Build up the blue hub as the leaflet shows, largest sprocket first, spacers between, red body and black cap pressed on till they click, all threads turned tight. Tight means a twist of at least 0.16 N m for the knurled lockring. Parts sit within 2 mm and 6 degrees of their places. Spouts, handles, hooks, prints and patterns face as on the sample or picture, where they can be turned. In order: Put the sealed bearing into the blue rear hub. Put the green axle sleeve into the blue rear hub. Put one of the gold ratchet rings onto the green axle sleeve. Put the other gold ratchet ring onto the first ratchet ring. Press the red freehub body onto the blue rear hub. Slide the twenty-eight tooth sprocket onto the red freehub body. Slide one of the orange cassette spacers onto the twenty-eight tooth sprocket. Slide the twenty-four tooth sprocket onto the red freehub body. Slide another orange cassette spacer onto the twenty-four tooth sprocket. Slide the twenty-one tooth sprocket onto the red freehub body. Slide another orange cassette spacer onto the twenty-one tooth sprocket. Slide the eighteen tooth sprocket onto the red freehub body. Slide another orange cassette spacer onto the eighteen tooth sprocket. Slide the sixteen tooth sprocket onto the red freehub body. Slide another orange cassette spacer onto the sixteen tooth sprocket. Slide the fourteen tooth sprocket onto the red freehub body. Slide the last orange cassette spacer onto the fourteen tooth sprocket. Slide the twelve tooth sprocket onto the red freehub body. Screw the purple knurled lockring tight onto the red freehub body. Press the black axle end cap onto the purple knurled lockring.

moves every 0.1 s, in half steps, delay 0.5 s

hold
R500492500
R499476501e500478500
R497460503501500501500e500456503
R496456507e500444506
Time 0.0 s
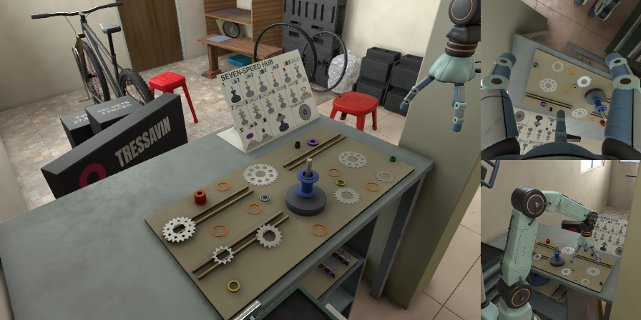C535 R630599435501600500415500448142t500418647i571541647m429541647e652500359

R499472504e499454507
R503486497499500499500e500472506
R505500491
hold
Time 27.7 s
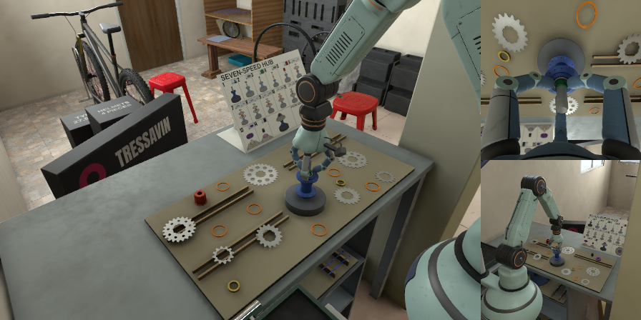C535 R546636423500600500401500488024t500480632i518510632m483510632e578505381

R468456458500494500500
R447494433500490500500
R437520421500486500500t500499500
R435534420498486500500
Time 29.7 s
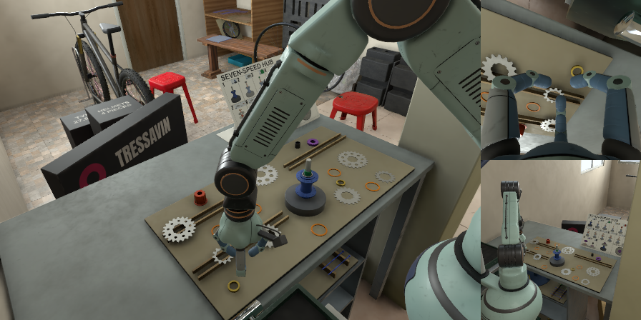C535 R498648363500600500411500454033t500476632i521512632m479512632e548515355

hold
R500506500
R500514502
R500520502
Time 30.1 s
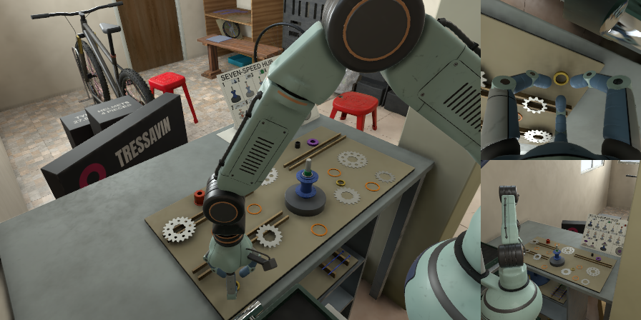C535 R492657356501600501413501451033t500476632i521512632m479512632e540522351

R500520500500500502500
R500518500
R500514500
R500508500
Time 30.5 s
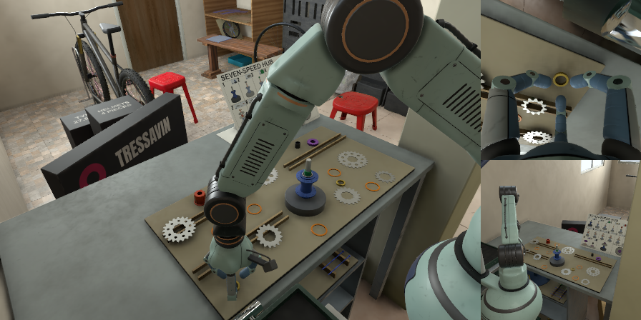C535 R493658356500600500413500451033t500476632i521512632m479512632e540523351

hold
hold
Rt500505500i496498500m504498500
hold
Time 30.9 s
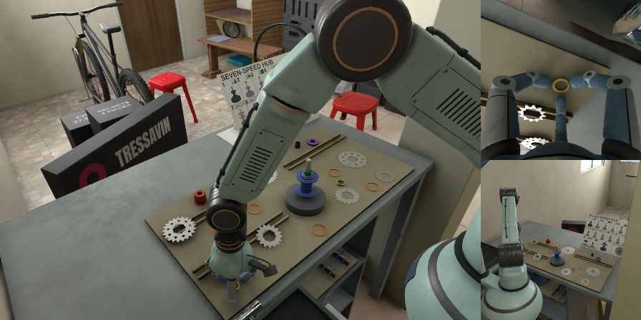C535 R492662356500600500413500451033t500476632i521512632m479512632e538525352

Rt500505500i496498500m504498500
Rt500503500i496498500m504498500
Rt500498500i500500501m504498500
Rt500500499i498498499m502499499
Rt500502498i495497497m503498497
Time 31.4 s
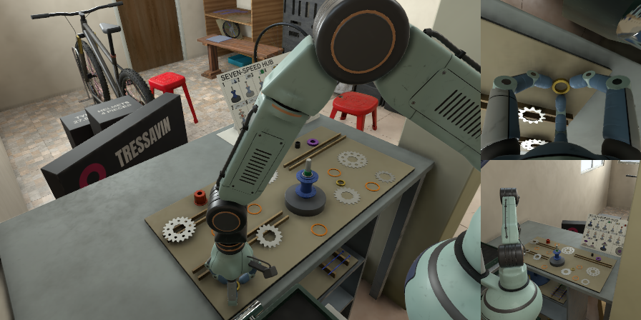C535 R492663356499600500413500451031t500477633i520512632m479512632e538526352

Rm503498497
Rt500504499m504498498
hold
hold
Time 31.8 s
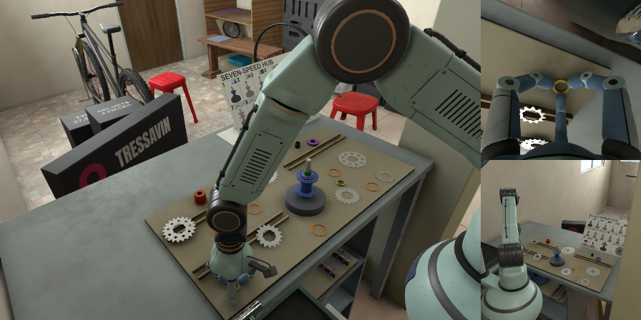C535 R492663356499600500413500451024t500480633i518510633m483510633e538526352

R500494500
R502484502
R507466508t500503498i495498497m504497497
R515452518i495497497m505496497
R532448542t500504497i494497496m506496496
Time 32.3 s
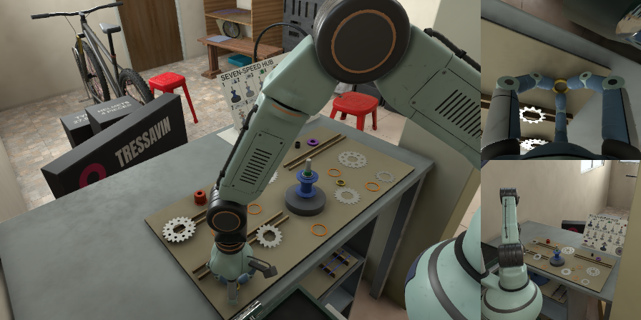C535 R492663356499600500413500451022t500481632i517509632m484510632e538526352

R549452564
R558454574t500505497i493496496m507496496
R559456576i492496495m508495495
R561456577t500506496i491495494
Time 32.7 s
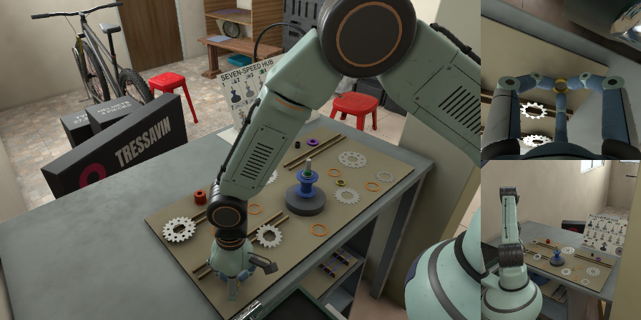C535 R493659357499600500413500451022t500481632i516509632m484510632e540523352

R561456577t500507496i490495494m509494494
R559458576i489495493m510494493
R559458576t500507495
R559456576
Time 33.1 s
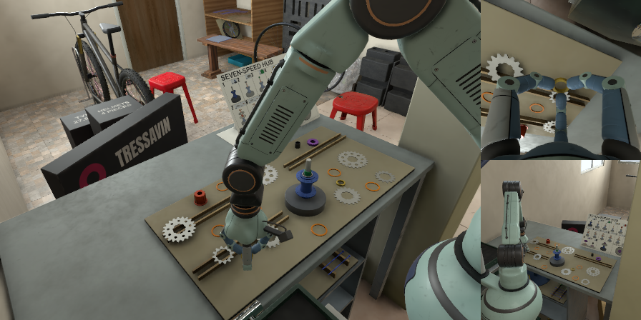C535 R502649369499600500413499451022t500481632i517509632m484510632e550513358

R559456574
R559458574
R559458576
R559456578
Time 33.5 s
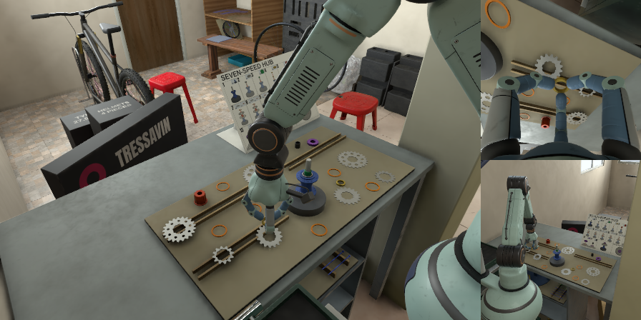C535 R516639385499600500413499451022t500481632i517509632m484510632e563506365

R559458576
R556468570
R548480562
R530500539
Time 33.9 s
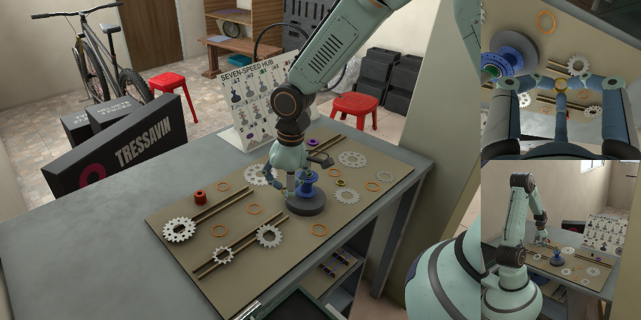C535 R529630401499600499413499451022t500481632i517509632m484510632e574500369

R513516517
R503514505
hold
hold
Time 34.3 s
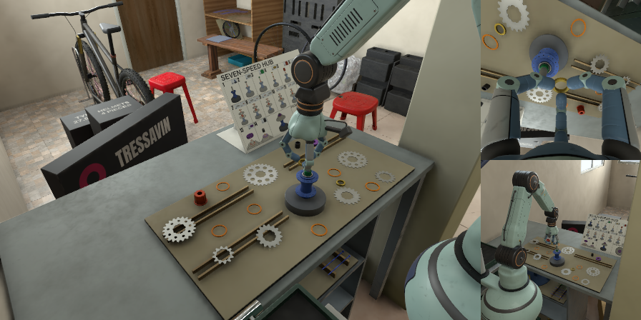C535 R542621418499600499413499451022t500481632i517509632m484510632e584497371

R498504500
R496506499
R496510499
R498514500
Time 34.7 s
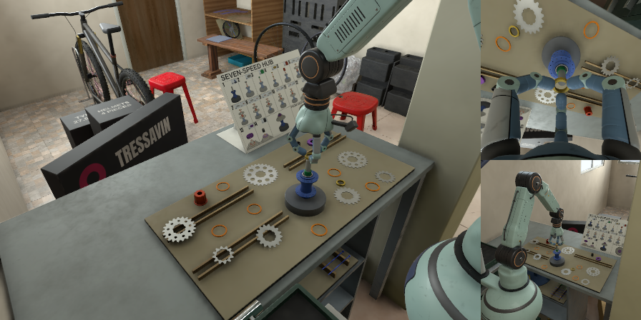C535 R546622423499600499413499451022t500481632i517509632m484510632e584499374

R500520500
R500524500i489496494m509493494
R500528500
R500528500
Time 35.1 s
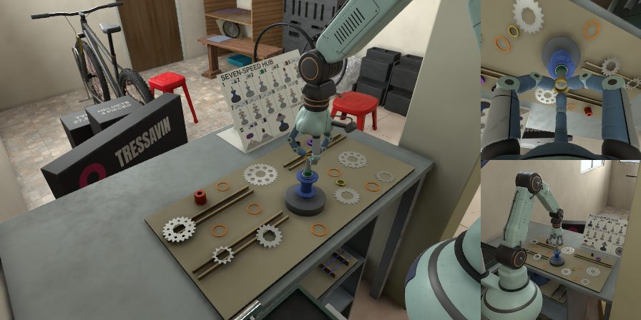C535 R546623423500600500413499451022t500481632i517509632m484510632e584499375

R500524500
R500518500t500505497i492497496m507495495
R500514498
R500512500
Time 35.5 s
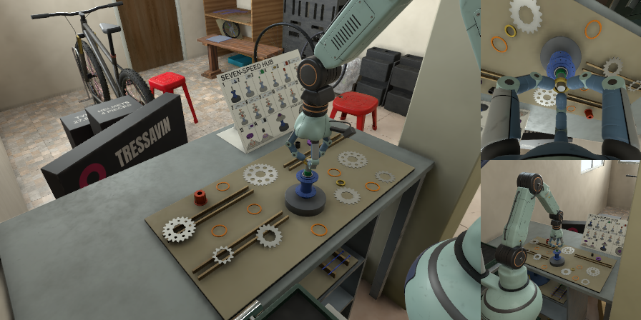C535 R545627423500600500413499451022t500481632i517509632m484510632e582500377

R500512500
R500510500
R500508500
R500508500
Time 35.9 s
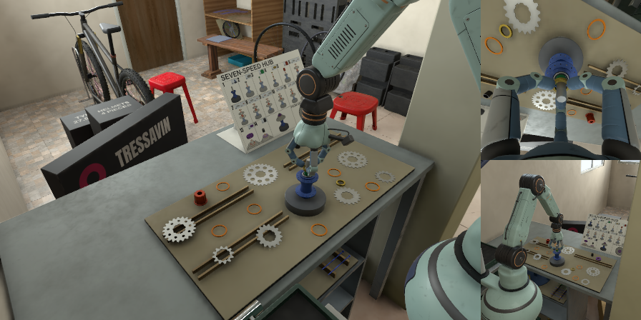C535 R545632423500600500413499451022t500481632i516510633m484509632e580503379

hold
hold
hold
Rt500502499i496498498m504498498
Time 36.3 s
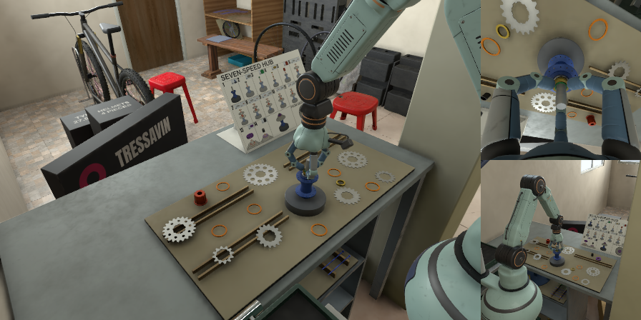C535 R545635423499600500413499451022t500481632i516510633m484509632e579504380

Rt500499500i499500500m501500500
Rt500498500i502501500m498501500
Rt500495500i504502500m496502500
Rt500494500i506503500m494503500
hold
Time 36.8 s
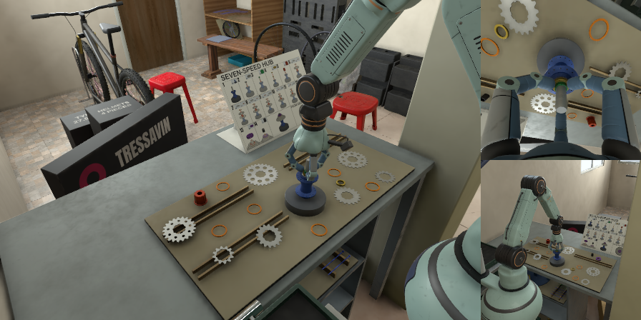C535 R545636423499600500413499451022t500481632i516510633m484510632e578504381

Ri503501500
hold
R500494500t500500501
R500482500
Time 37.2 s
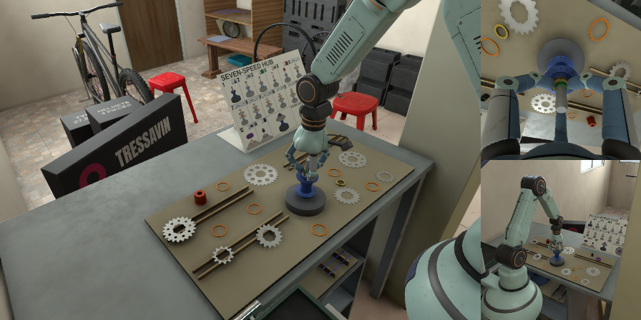C535 R545636423499600500413499451026t500479632i517511633m482510632e578504381

R500460500
R502436500
R507426504500504500500t500501500i499499500m501500500
R516434510498512500500
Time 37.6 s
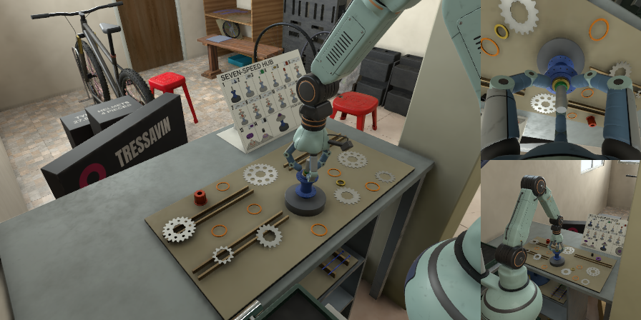C535 R545636423499600500413499451035t500474632i522513633m478513632e578504381

R522454513498522500500
R523478515500530500500
R523496515500534500500
R523504515500536500500
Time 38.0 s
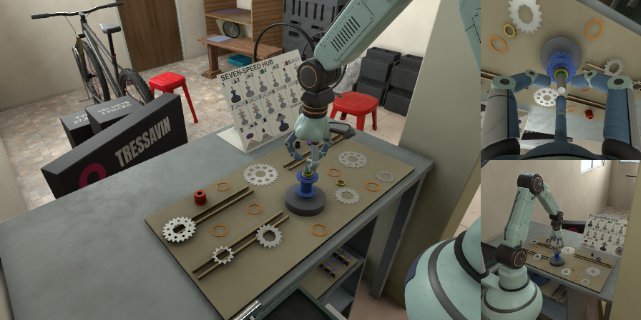C535 R546625423499600500412499452035t500475633i522513633m478513632e582500377

R527516518500538498500
R534530522500538498500
R542544525500536500500
R545556528500536500500
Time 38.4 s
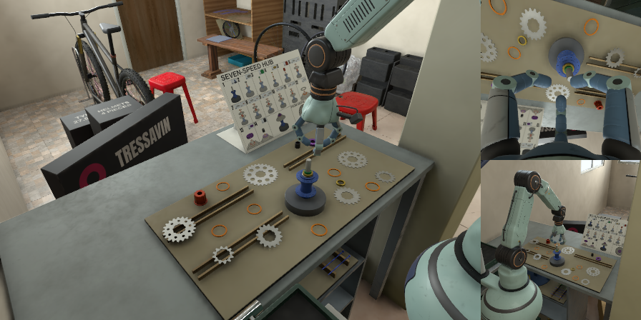C535 R550617426499600500405499468033t500476633i521512633m479513632e588497372

R545562528500536500500
R540560523500536500500
R536556522500536500500
R536554522500538498500
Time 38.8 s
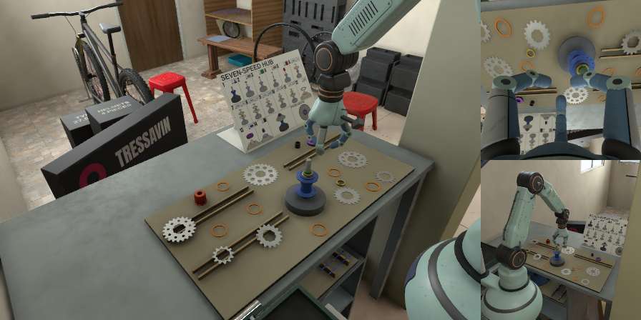C535 R557622430500600500400500496033t500476633i521512633m479513632e589498376

R536554522502538498500
R537556520502536500500
R531558517500532500500
R523558515500526500500
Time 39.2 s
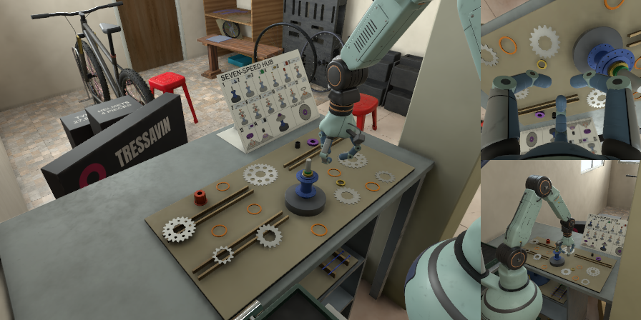C535 R566635436499600499403499523033t500476633i521512633m479513632e588503385

R516552512500518498500
R509540506
R504524501502502500500
hold
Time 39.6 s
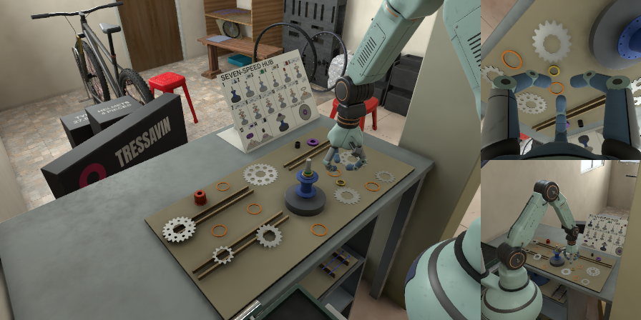C535 R574647440499600500413500549033t500476633i521512633m479513632e589510395

R500502498500500500500
hold
hold
R500506500500502500500t500501499i498499499m502499499
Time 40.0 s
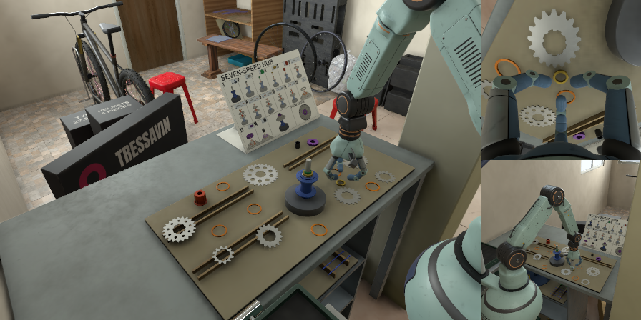C535 R577656442500600499419501558033t500476633i521512633m479513632e588517403

R500514500500504500500t500504498i494497497m505497497
R500520500500504500500t500502499i497498499m502498499
R500520502t500504498i495497497m505497498
R500518500t500499501i503501501m498501502
R500514500i503502502
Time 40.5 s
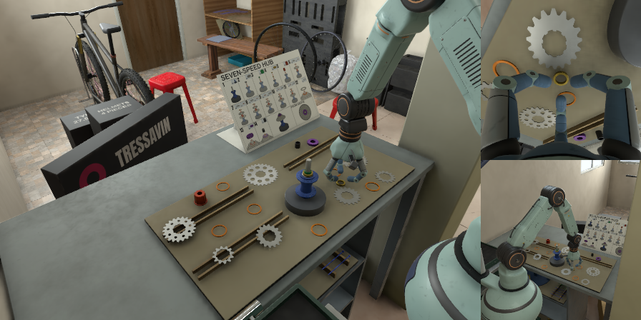C535 R577658442500600500419500559033t500476633i521512633m479513632e588518403

hold
R500504500i503502503
Ri504502503
Rt500506500i498499502m504498500
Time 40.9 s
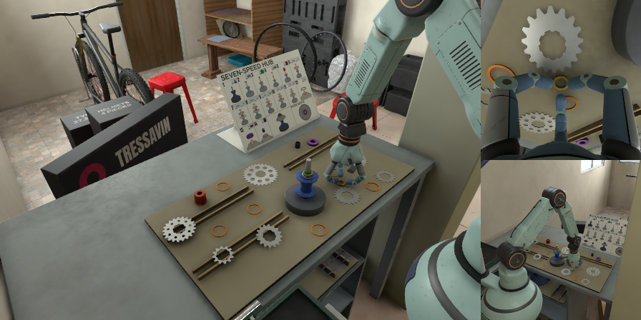C535 R577661442500600500420500561026t500478631i517510631m482511631e588521405

hold
Rm504497500
Rt500499500i498499502m504497500
Ri498499502m500499500
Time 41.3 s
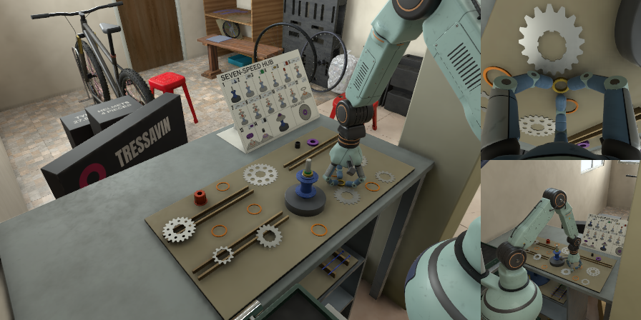C535 R577663442500600500420500560028t500477632i517510630m480511632e587522406

Ri498499502
Ri498499502m500501500
Ri498499502
Ri497499502
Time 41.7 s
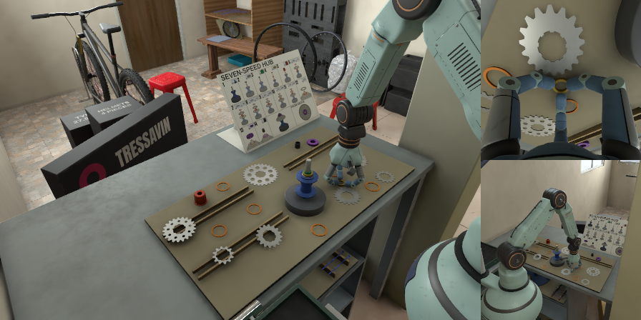C535 R577663442500600500420500560020t500481633i515509630m484509633e587522406

hold
Ri498499502
Ri498499502
Ri498499502
Ri498499502
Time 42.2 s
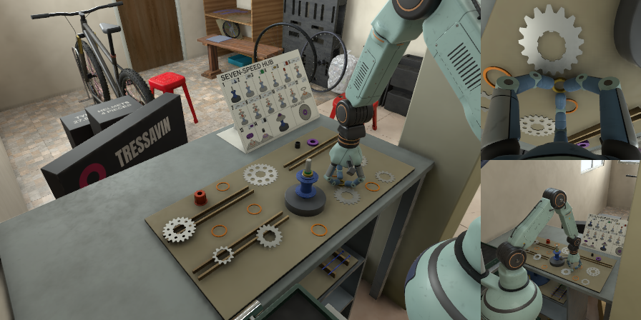C535 R577663442500600500420500560019t500480633i511506631m484509633e587522406

Ri498499502
Ri498499502
Rt500504499i500500499m504498498
Rt500505498i500500499m505497497
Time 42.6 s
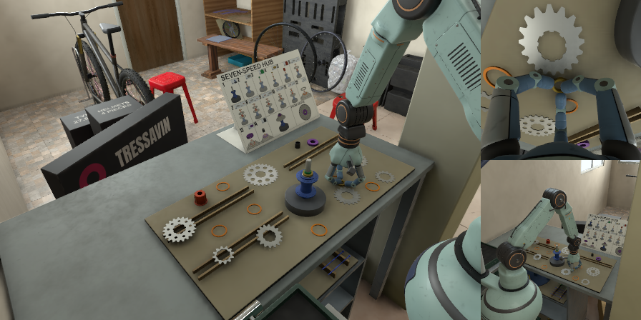C535 R577663442500600500420500560015t500480633i507504630m484509633e587522406

Rt500505498i499500499m506496497
Ri499499499
Rm504495498
hold
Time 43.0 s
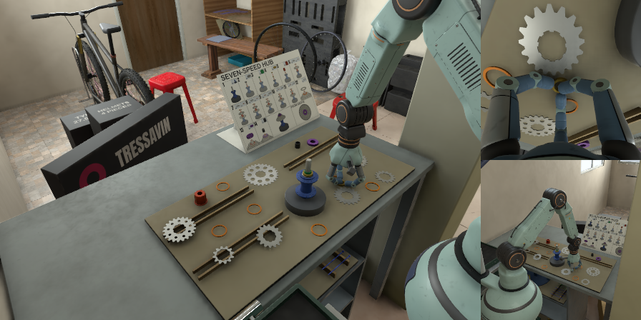C535 R577663442500600500420500560013t500480632i503502631m484509633e587522406

hold
R500496500
R500484500
R498466500t500503500i498499500m504498499
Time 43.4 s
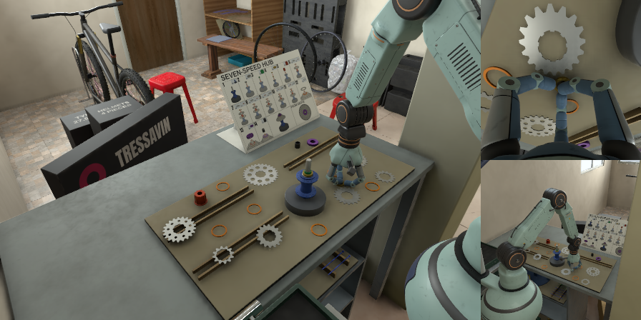C535 R577663442500600500420500561009t500482632i503502630m486509632e587522406

R495448497t500503499i497499499m504499498
R484432488t500503502i501501503m502500502
R486450489t500503502i501501503m502500502
R493482496t500504502m503499502
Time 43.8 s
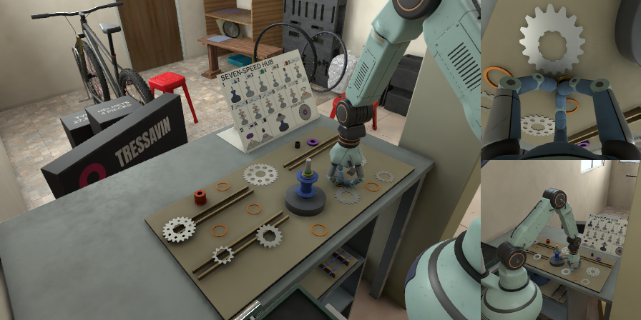C535 R577663442500600500420500560007t500484631i503502629m487507631e587521406

Rt500505500m504498500
Rt500506499m505497499
Rt500506499m505497499
Rt500502498i498498498m502499498
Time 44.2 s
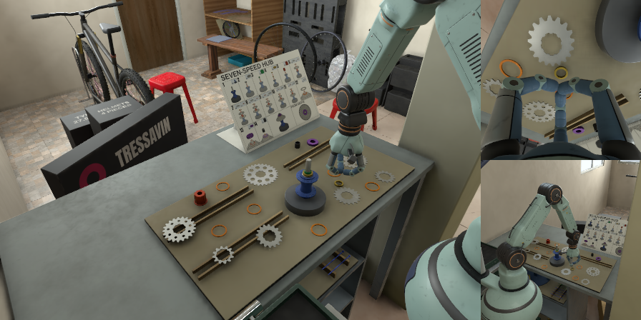C535 R575650441500600501420500560003t500487632i503502631m490506632e589514400

R500500500500496500500t500498498i500499499m500500498
R500500500500492500500t500492499i507503499m494504498
R500502500500486500500t500488499i514507499m490506499
R502502500500480500500t500488500i514508500m490506500
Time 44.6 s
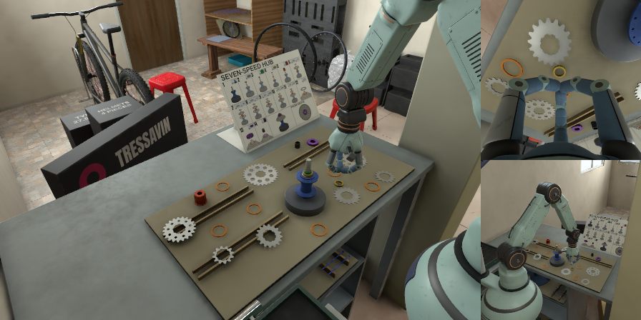C535 R575650441500600500420500560000t500491634i504503633m491505634e589513398

R502504500500474500500t500493500
R502504502500470500500
R502514502500474500500
R502530500500482500500
R502534500500490500500
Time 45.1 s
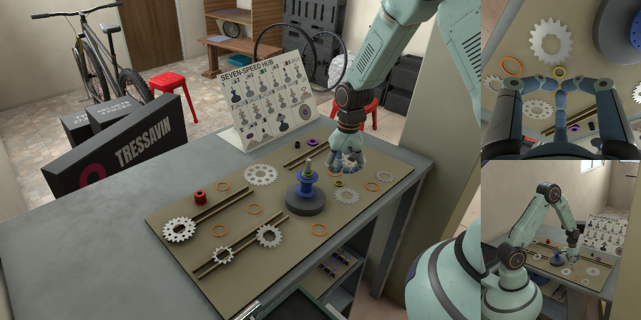C535 R575650441500600500418500557008t500487633i508505632m489506632e589513398

R502528502500496500500
R502518500
hold
hold
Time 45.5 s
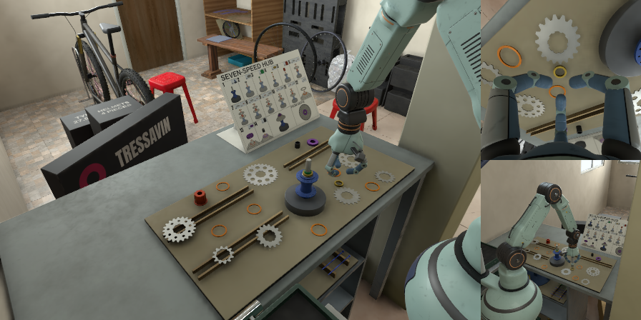C535 R575651441500600500407500538029t500477633i520511633m481511633e589514399

hold
R498508502500498500500
R498516502500496500500
R500520500500496500500
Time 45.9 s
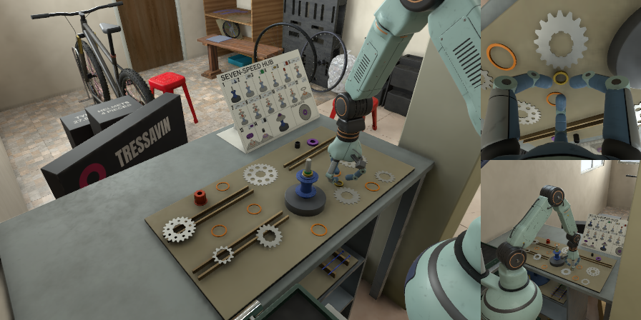C535 R575657441500600500406500533030t500477633i520512633m480511633e587518403

R500518500
R500518500
R500514500
R500508500
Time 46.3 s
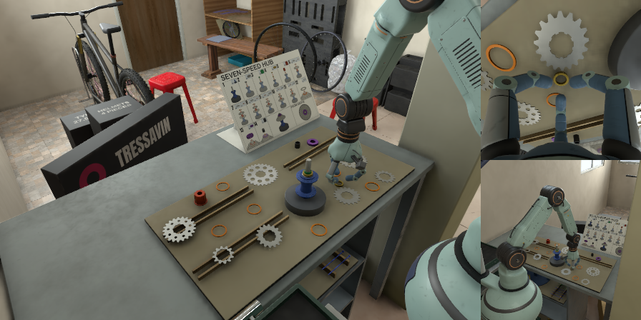C535 R576658441500600500406500533030t500477633i520512633m480511633e587518403

hold
hold
Rt500506500i496497500m504497500
hold
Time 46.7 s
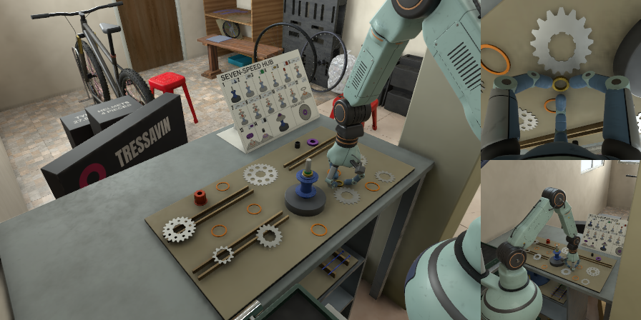C535 R575662441500600500405500531030t500477633i520512633m480511633e586521406

Rt500505500i496497500m504498500
Rt500500499i498499499m502499499
Rt500503497i494497496m506497496
Rt500506495i490494493m510494493
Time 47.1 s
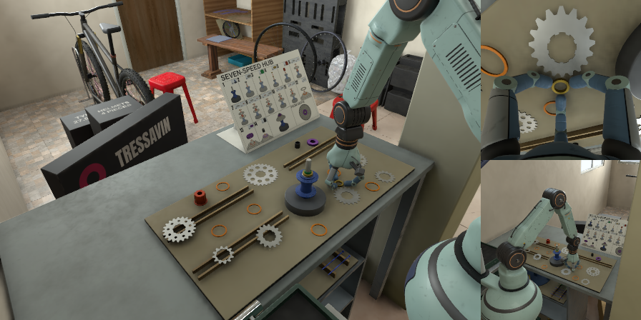C535 R575663441500600500405500531029t500477633i520511633m480511633e586522406

Rt500506496i492495494m509495494
Rt500504498i495497497m506497497
Ri494496496m507497496
Rt500505497
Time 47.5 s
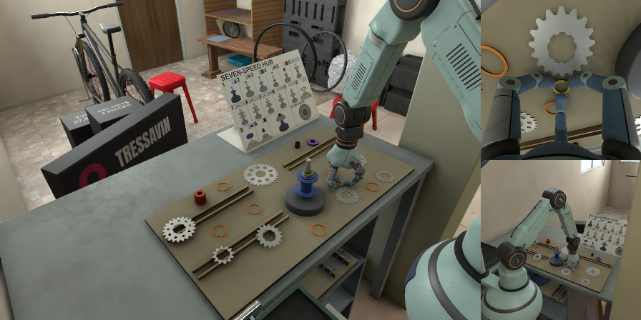C535 R575663441500600500405500531023t500481633i517510633m483510633e586522406

hold
R500498500
R500492500
R500482500i493496495m508496495
R497464497
R493446494
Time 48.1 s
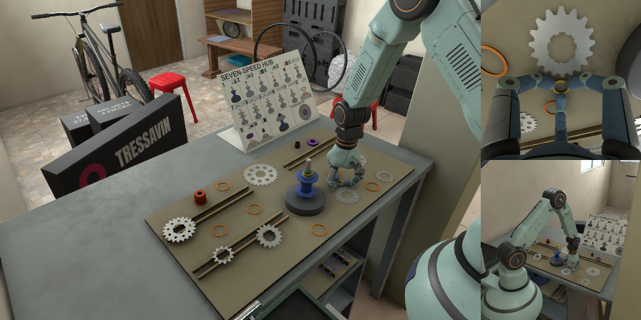C535 R575663441500600500405500531022t500481632i517510632m483509632e586522406

R482428488t500506496i492495494m509495494
R473414484
R467408481t500507496i491494494m510495493
R464408478
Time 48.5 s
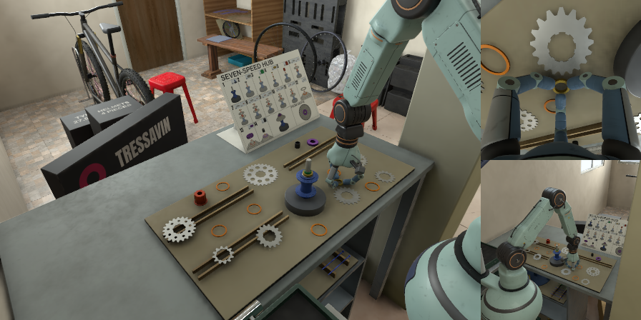C535 R575661441500600500405500531022t500481632i517510632m483509632e587520405

R460412475
R455416472
R442432465
R434452457
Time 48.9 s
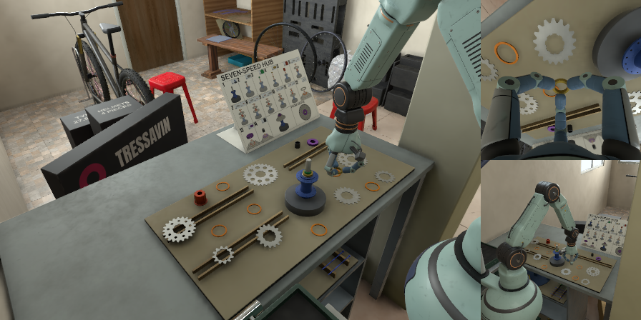C535 R573649440500600500405500531022t500481632i516510632m483509632e588510395

R430476456
R435496459
R455512472
R475514484
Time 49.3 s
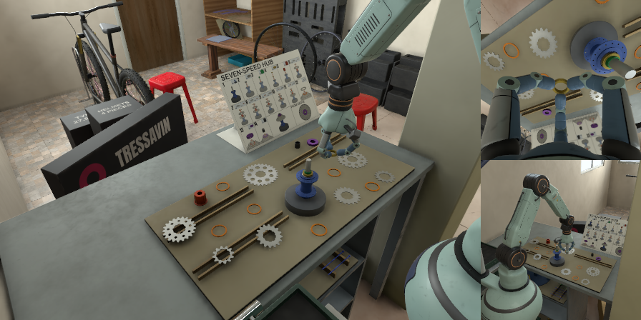C535 R563627434500600501405500531022t500481632i516510632m483509632e589500381

R491510494
hold
hold
hold
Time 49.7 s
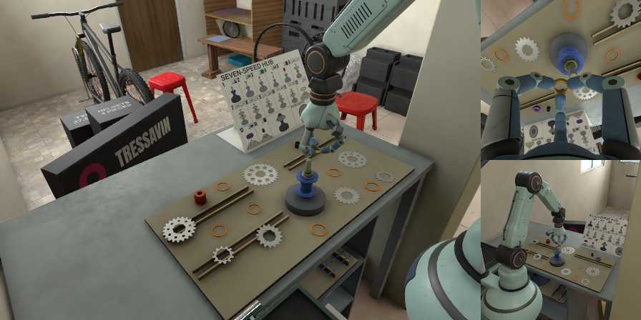C535 R549621425501600500405500531022t500481632i516510632m483509632e586498374

R500504502
R500508502
R500510502
R500512502
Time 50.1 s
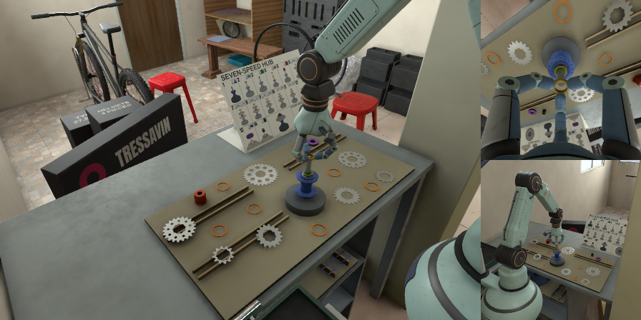C535 R545623423500600500405500531022t500481632i516510632m483509632e584499374

R500518500
R500522500
R500526500
R500528500
